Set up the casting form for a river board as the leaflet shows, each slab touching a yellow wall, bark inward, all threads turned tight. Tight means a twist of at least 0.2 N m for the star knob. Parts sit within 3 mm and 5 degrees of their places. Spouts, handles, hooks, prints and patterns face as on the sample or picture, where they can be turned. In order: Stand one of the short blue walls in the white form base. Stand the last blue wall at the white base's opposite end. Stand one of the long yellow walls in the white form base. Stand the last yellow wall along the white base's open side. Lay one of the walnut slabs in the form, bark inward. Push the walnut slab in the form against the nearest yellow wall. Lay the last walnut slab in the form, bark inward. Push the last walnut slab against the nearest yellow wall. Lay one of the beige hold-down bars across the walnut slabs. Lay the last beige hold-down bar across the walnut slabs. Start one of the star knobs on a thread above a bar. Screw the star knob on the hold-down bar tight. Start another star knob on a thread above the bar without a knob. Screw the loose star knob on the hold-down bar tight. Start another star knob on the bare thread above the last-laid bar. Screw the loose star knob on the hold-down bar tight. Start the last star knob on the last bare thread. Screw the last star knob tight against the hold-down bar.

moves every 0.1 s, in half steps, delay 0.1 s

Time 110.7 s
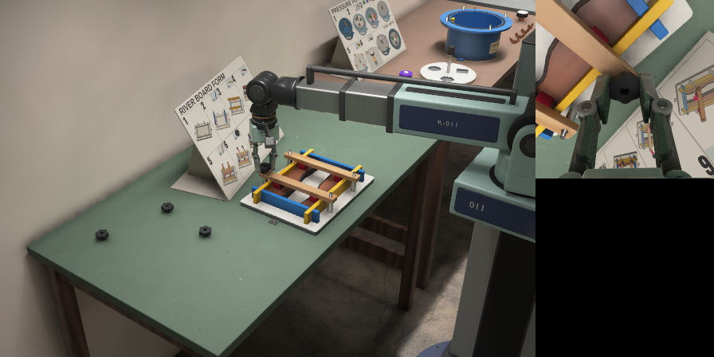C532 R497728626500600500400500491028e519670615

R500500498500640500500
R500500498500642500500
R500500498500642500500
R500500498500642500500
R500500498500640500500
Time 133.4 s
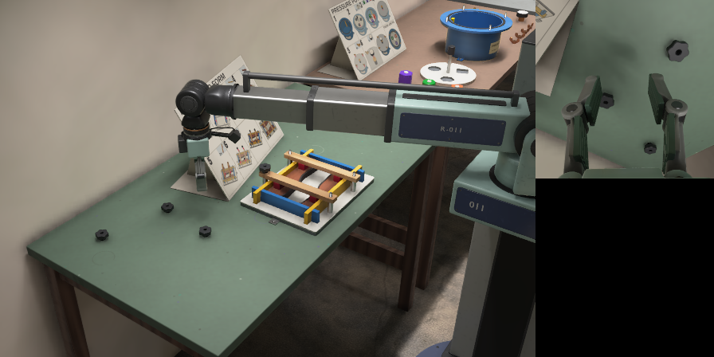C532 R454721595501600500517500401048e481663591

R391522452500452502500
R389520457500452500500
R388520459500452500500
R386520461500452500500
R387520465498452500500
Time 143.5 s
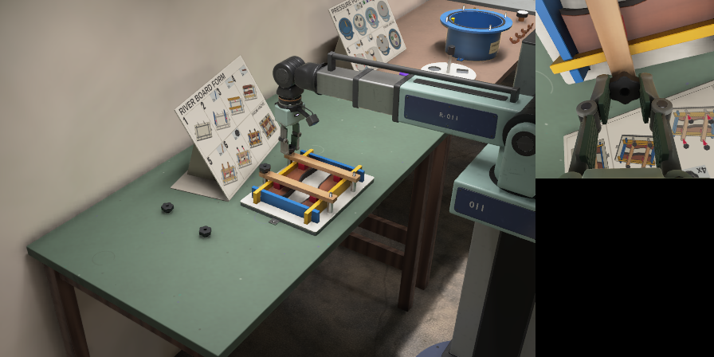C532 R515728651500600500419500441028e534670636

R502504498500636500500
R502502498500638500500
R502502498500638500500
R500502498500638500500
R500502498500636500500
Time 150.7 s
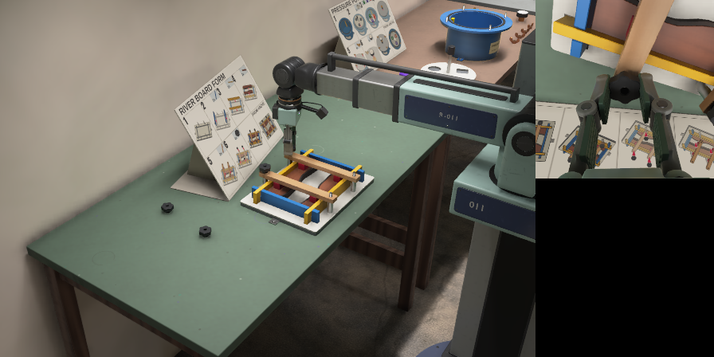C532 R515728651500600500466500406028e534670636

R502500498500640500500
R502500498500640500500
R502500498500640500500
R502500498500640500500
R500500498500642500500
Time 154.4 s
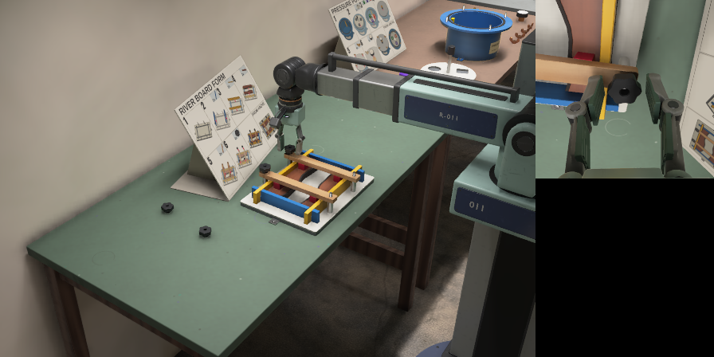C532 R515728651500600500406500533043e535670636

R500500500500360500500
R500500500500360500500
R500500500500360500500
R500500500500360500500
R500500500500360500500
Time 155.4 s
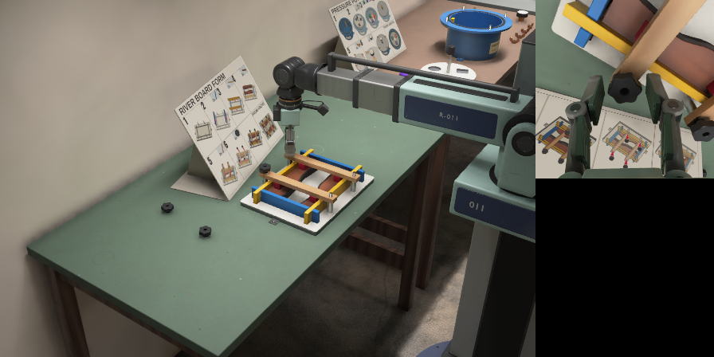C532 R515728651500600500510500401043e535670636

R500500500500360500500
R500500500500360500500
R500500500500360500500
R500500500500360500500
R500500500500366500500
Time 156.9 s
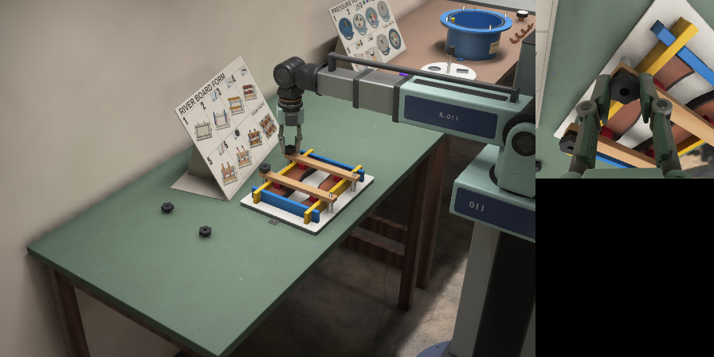C532 R515728651500600500600500505028e535670635

R500500500500622500500
R500500500500634500500
R500500500500638500500
R500500500500640500500
R500500500500640500500
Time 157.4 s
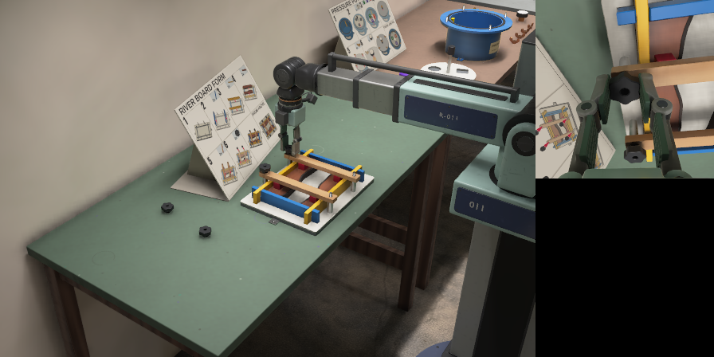C532 R515728651500600500569500427028e535670635

R500500500500640500500
R500500500500640500500
R500500500500640500500
R500500500500642500500
R500500500500642500500
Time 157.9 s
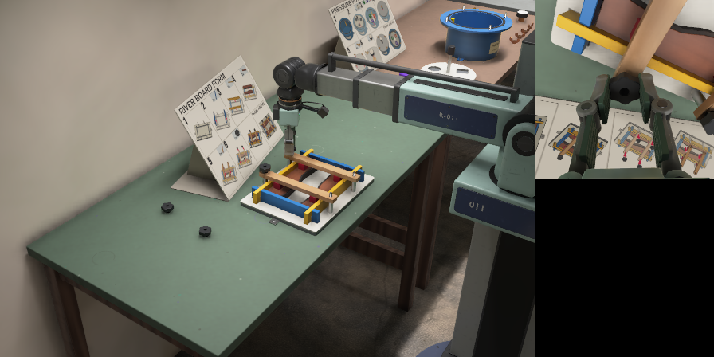C532 R515728651500600500476500403028e535670635

R500500500500642500500
R500500500500640500500
R500500500500640500500
R500500500500640500500
R500500500500640500500
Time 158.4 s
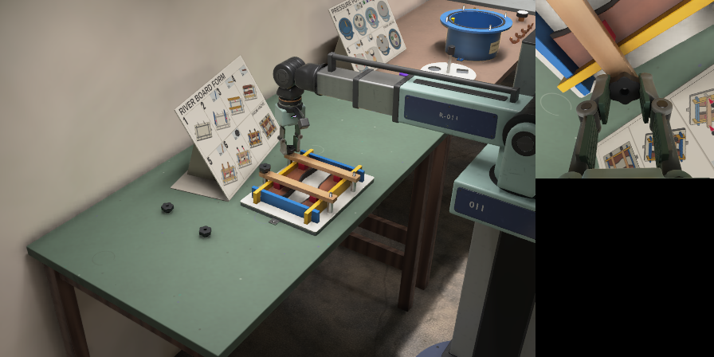C532 R515728651500600500405500469028e535670636

R500500500500640500500
R500500500500640500500
R500500500500640500500
R500500500500642500500
R500500500500642500500
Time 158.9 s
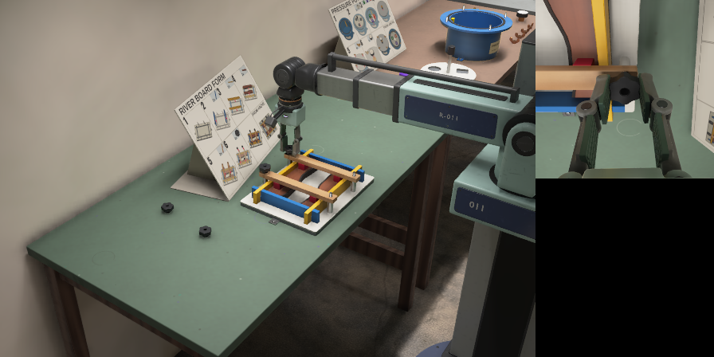C532 R515728651500600500423500564028e535670636

R500500500500640500500
R500500500500640500500
R500500500500640500500
R500500500500634500500
R500500500500596500500
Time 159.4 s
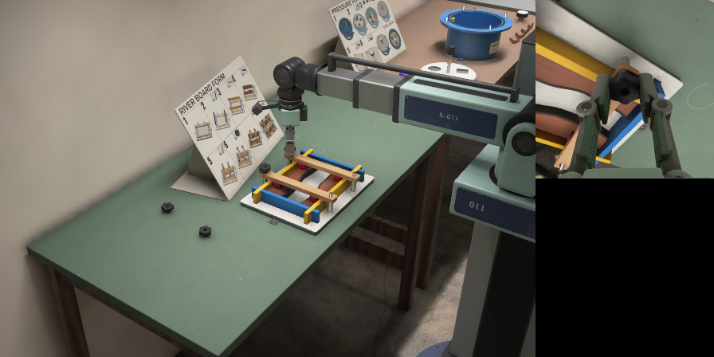C532 R515729651500600500513500599028e535670636

R500500500500552500500
hold
hold
hold
hold
R500500500500500500515
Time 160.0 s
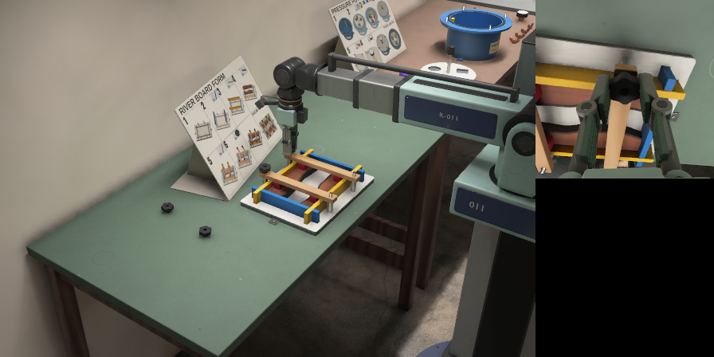C532 R515729651500600500543500590028e535670636

hold
hold
hold
R500500500500476500500
R500500500500434500500
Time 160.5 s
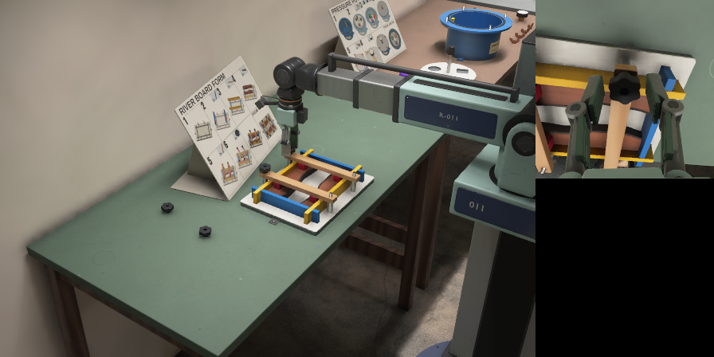C532 R515729651500600500543500590043e535670636

R500500500500394500500
R500500500500370500500
R500500500500362500500
R500500500500360500500
R500500500500360500500
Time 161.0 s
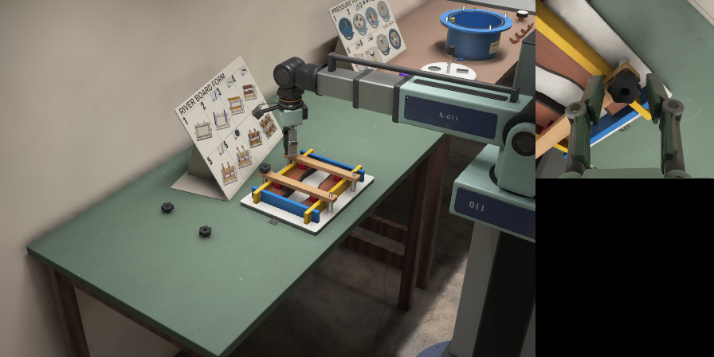C532 R515729651500600500467500594043e535670636

R500500500500360500500
R500500500500360500500
R500500500500360500500
R500500500500360500500
R500500500500360500500
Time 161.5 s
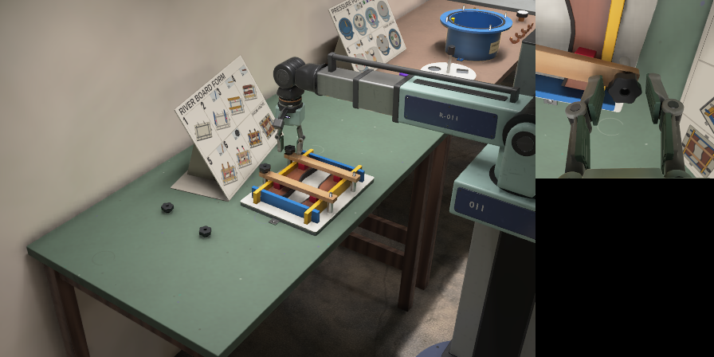C532 R515729651500600500403500523043e535670636

R500500500500360500500
R500500500500360500500
R500500500500360500500
R500500500500360500500
R500500500500360500500
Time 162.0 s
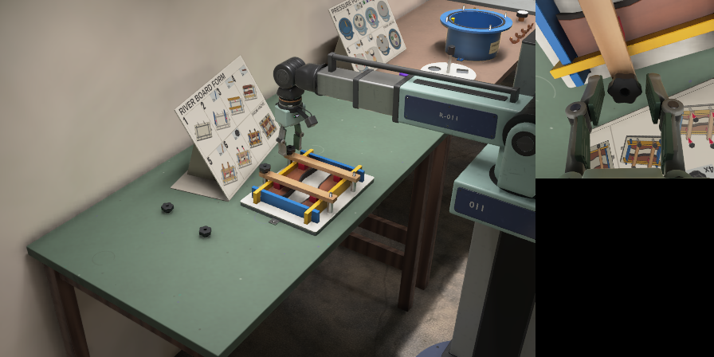C532 R515729651500600500428500430043e535670636

R500500500500358500500
R500500500500358500500
R500500500500360500500
R500500500500360500500
R500500500500360500500
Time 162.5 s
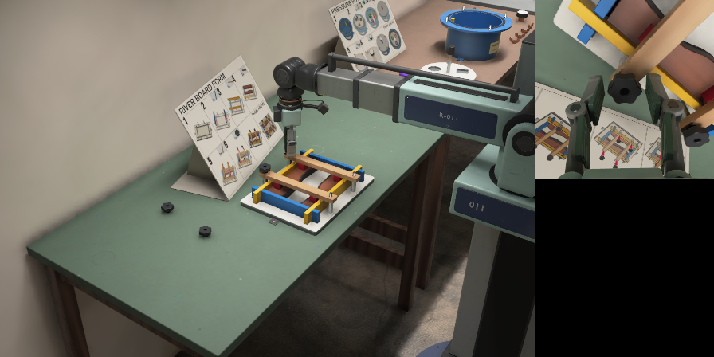C532 R515729651500600500521500402043e535670636

R500500500500360500500
R500500500500360500500
R500500498500360500500
R500500498500360500500
R500500500500384500500
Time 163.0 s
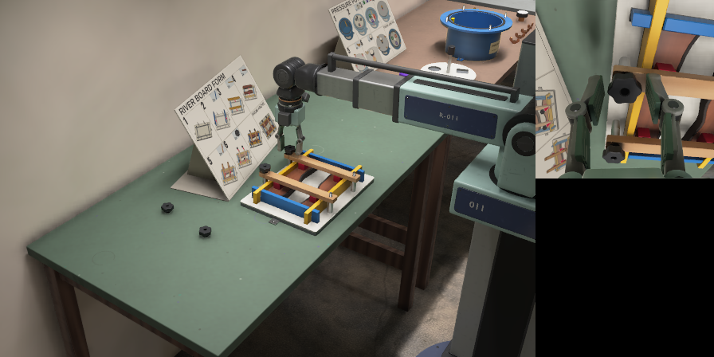C532 R515729650500600500594500465043e535670636

R500500500500426500500
hold
hold
R500500500500498502460
R500500500500500502460
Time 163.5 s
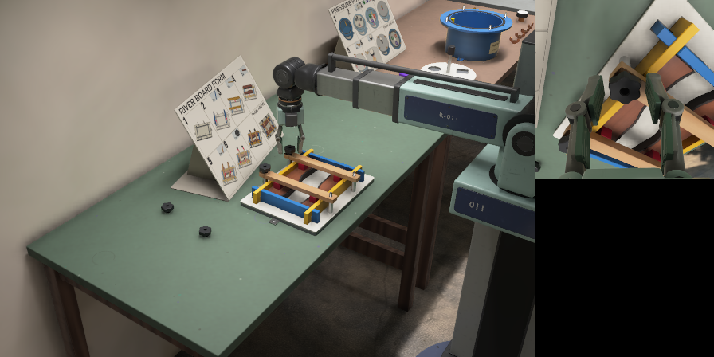C532 R515729650500600500600500507043e534670636

R500500500500500500460
R500500500500500500470
hold
hold
R500500500500524500500
R500500500500566500500
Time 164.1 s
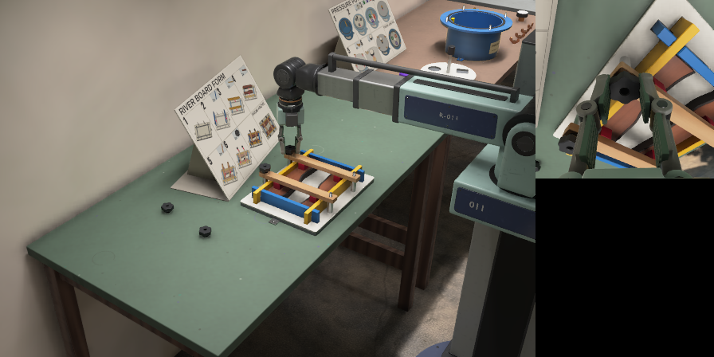C532 R515729650500600500600500507028e535670635

R500500500500606500500
R500500500500630500500
R500500500500638500500
R500500500500640500500
R500500500500640500500
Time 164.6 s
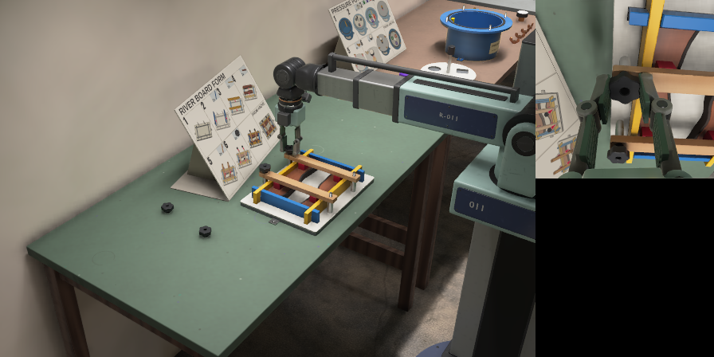C532 R515729650500600500582500443028e535670635

R500500500500640500500
R500500500500640500500
R500500500500640500500
R502500500500642500500
R502500500500642500500
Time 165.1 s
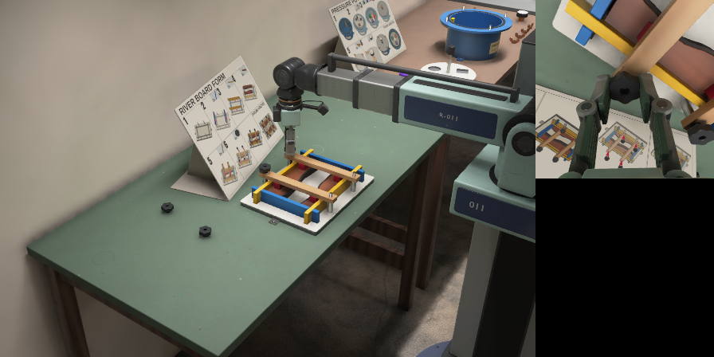C532 R515729651500600500496500400028e535670635

R502500500500642500500
R502500500500640500500
R500500498500640500500
R500500498500640500500
R500500498500640500500
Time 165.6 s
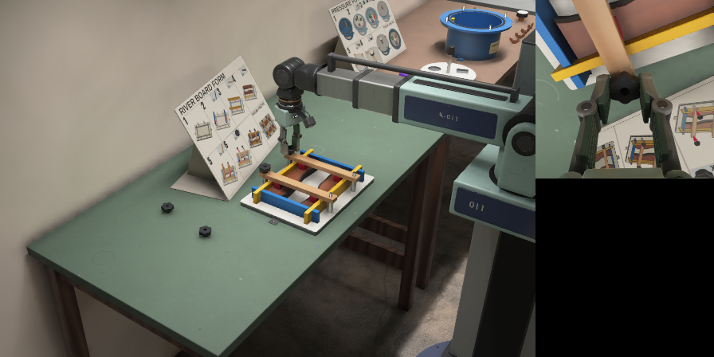C532 R515729651500600500413500451028e534670636

R500500498500640500500
R500500498500640500500
R500500498500642500500
R500500498500642500500
R500500498500640500500
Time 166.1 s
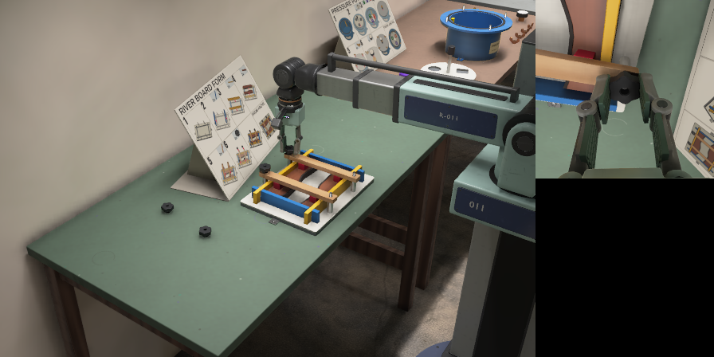C532 R515729651500600500412500547028e535670636

R500500498500640500500
R500500498500640500500
R500500498500640500500
R500500498500640500500
R498500498500618500500
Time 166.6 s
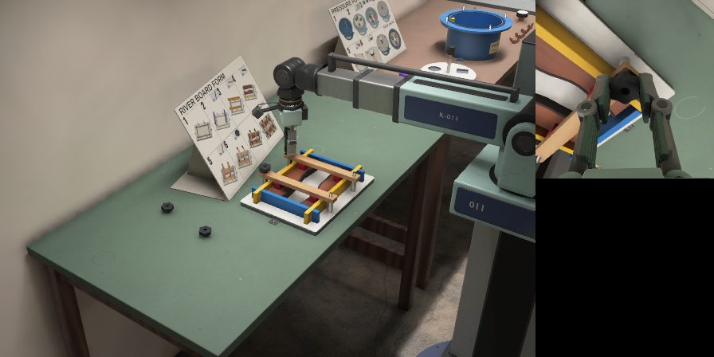C532 R515729651500600500493500600028e535671636

R498500500500574500500
R498500500500536500500
hold
hold
hold
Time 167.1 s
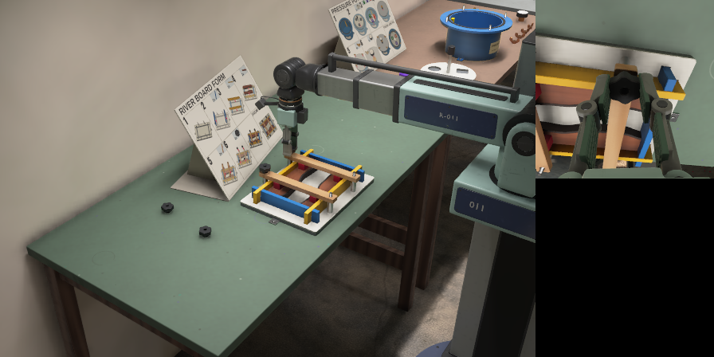C532 R515729650500600500543500590028e535671636

R498500500500502500515
hold
hold
hold
hold
hold
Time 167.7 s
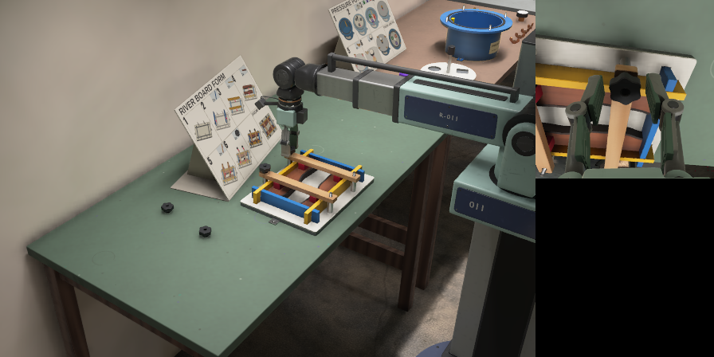C532 R515729651500600500544500590043e535671636

R502500500500492500500
R502500500500456500500
R500500500500414500500
R500500500500382500500
R500500500500370500500
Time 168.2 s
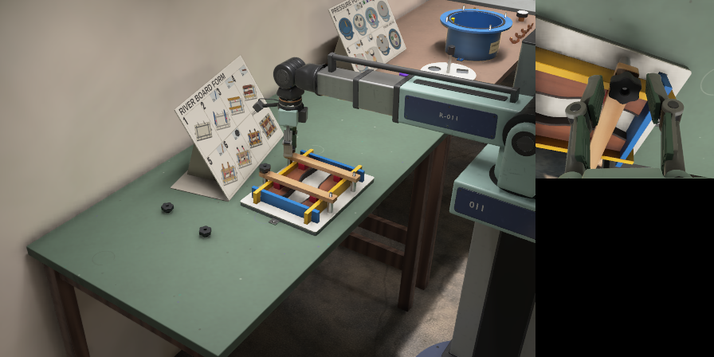C532 R515729651500600500517500599043e535671636

R500500500500366500500
R500500500500364500500
R500500500500362500500
R500500500500362500500
R500500500500362500500
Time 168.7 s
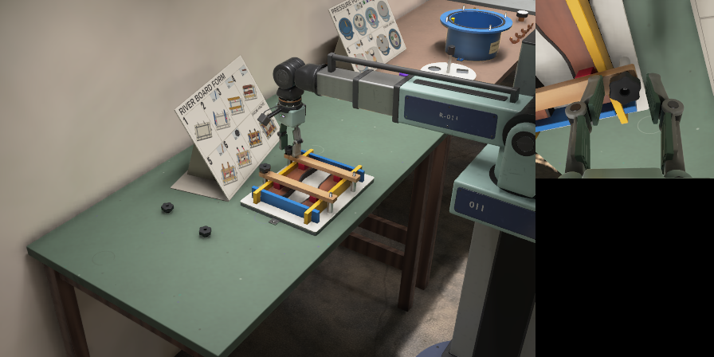C532 R515729651500600500428500570043e535671636

R500500500500364500500
R500500500500364500500
R500500500500364500500
R500500500500362500500
R500500500500362500500
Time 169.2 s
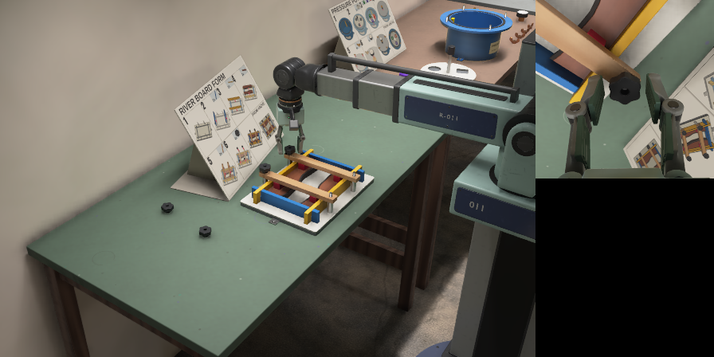C532 R515729651500600500402500479043e535671635

R500500500500364500500
R500500500500370500500
R500500500500408500500
R500500500500448500500
hold
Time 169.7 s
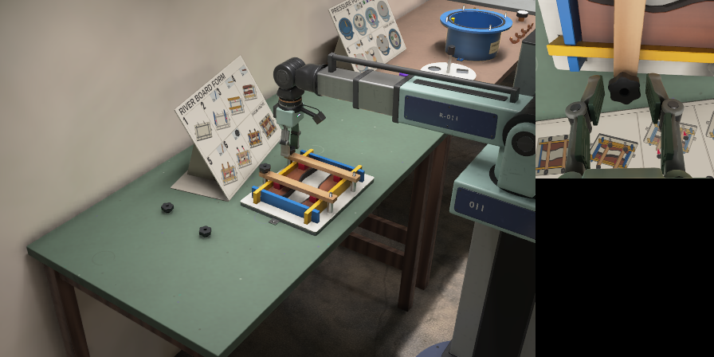C532 R515729651500600500452500412043e535671635

R500500500500496500460
R500500500500500500460
R500500500500500500460
hold
R500500500500500500470
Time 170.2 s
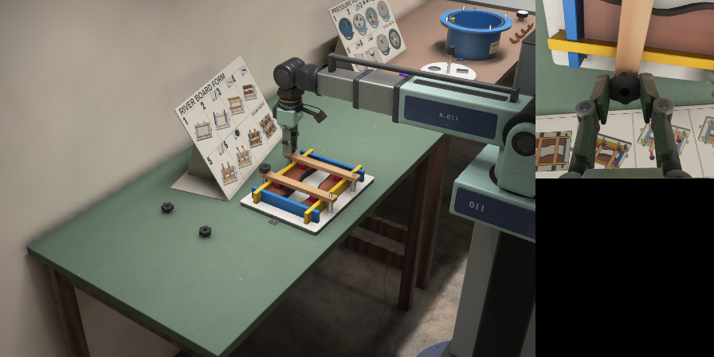C532 R515729651500600500456500410028e535671635

hold
R500500500500504500500
R500500500500528500500
R500500500500554500500
R500500500500576500500
R500500500500580500500
